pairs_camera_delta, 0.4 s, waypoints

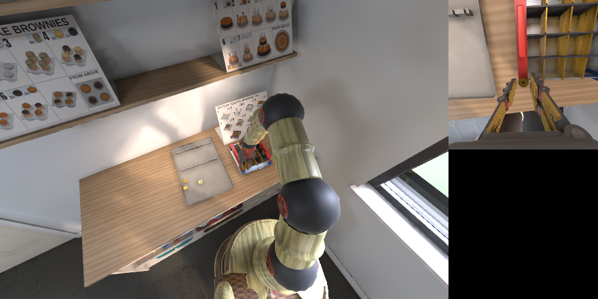R 130 115 1083, 0 57 82, 93 -30 21, 31. Base. Camera 1866, 0 -56 -83

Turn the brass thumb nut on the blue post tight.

position x=+0 y=+0 z=+0 rotation rx=+0.0 ry=-27.2 rz=-40.1 | base forward=+0 left=+0 turn_left=+0.0
